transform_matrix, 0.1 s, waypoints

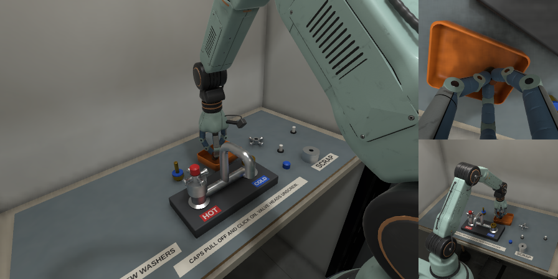R 493 -86 51, 0 0 -100, -1 100 0, 4, tips 0 -4 146, 12 7 146, -11 6 146. Base. Camera -1 254 456, 72 -47 -51, -58 -81 -8
matrix: -1.000 -0.008 0.001 0.493 -0.008 1.000 -0.001 -0.086 -0.001 -0.001 -1.000 0.051; gripper: 0.004; thumb: 0.000 -0.004 0.146; index: 0.012 0.007 0.146; middle: -0.011 0.006 0.146
base: 0.000 0.000 0.000

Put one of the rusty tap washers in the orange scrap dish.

matrix: -1.000 -0.007 -0.002 0.493 -0.007 1.000 -0.003 -0.085 0.002 -0.003 -1.000 0.043; gripper: 0.000; thumb: 0.000 0.003 0.142; index: -0.001 0.001 0.140; middle: 0.001 0.001 0.140
